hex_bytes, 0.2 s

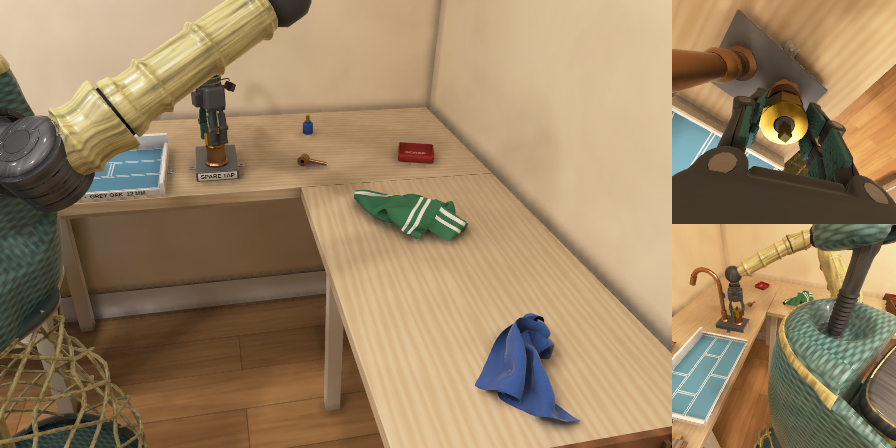R -327 628 1508, 0 100 0, 56 0 -83, 50. Base. Camera 1604, 1 52 86, 100 -3 0

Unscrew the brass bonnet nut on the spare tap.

800800800800800800A38800800800
